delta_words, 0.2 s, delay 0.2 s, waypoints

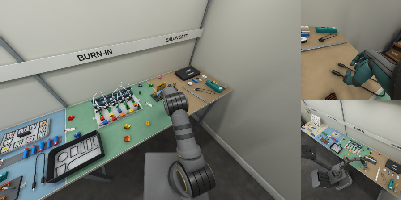R 247 642 581, 19 84 51, 94 0 -35, 9, tips 14 24 90, 15 55 92, 6 36 62. Base. Head 0 48. Camera 698, 0 74 67, 100 0 0

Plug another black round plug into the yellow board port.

R right 9 down 19 away 19 tipaway 0 open 1t500500500i499500500m500500500 B500500500
